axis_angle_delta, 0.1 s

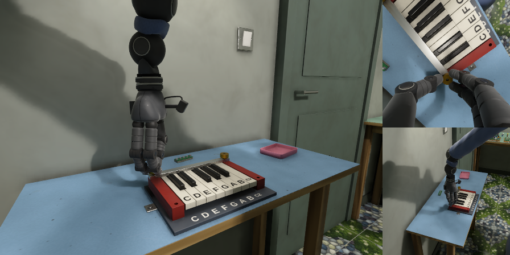R 545 -695 867, 0 -1 -100, 53 85 -1, 12, tips 0 -19 176, 15 15 178, -15 17 177. Base. Camera 608 -241 1047, -33 -92 -20, -94 33 -1

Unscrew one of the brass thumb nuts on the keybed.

position: 0.0 0.0 0.1; rotation: 0.00 0.00 1.00 24.3; gripper: 0.0; thumb: 0.0 1.5 -0.6; index: 0.0 -1.1 -0.5; middle: 0.0 -0.9 -0.3
base: 0.0 0.0 0.0
